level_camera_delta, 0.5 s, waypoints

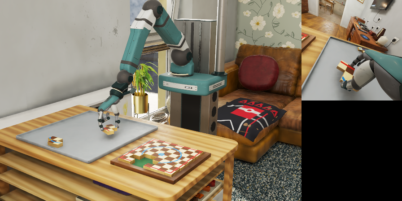R -183 555 1556, 13 96 -24, -87 -1 -49, 37, tips 15 11 125, 15 81 126, 7 44 65. Base. Camera 610, 0 27 96, 100 0 0

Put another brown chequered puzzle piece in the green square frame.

R585474324504464503485t501507500i500494500m500500500 B500500500
